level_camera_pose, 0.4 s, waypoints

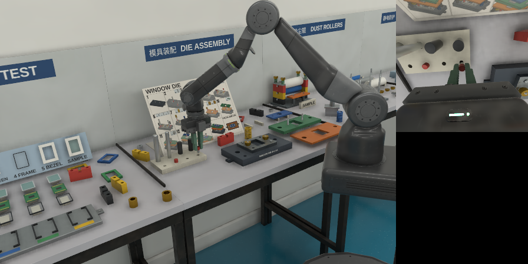R -39 543 1274, 0 100 0, 84 0 54, 14. Base. Camera 600, -2 35 94, 100 7 0
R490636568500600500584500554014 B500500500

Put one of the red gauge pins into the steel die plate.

R523627580500600500584500554000
